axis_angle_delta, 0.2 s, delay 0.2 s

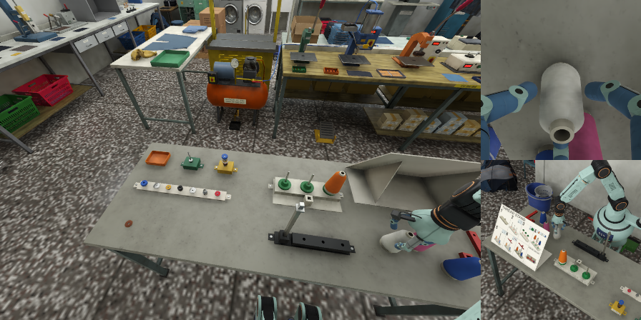R 315 -274 883, 1 -1 -100, 77 -64 1, 56, tips 0 -36 147, 31 18 146, -31 18 147. Base. Camera 51 222 1483, 65 10 -76, 15 -99 0

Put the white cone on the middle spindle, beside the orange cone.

position: 0.0 0.0 0.0; gripper: 4.4; thumb: 0.0 0.8 0.0; index: -0.5 -0.3 0.0; middle: 0.6 -0.4 0.0
base: 0.0 0.0 0.0
